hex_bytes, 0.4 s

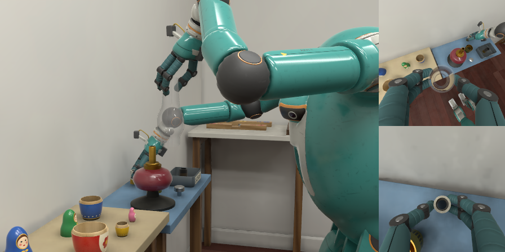R -186 396 1553, -55 83 3, 3 -2 100, 22, tips 0 -20 145, 12 18 146, -12 19 146. L -44 70 1138, -42 84 34, 63 0 78, 34, tips 0 26 145, 12 -24 146, -12 -26 146. Base. Camera 441, 0 15 99, 100 0 0

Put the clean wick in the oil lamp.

8EA5FE5188907CB71CF378008267F28007DA7F88007E17F9800800800800800800D82800800800800800800800800800800800800
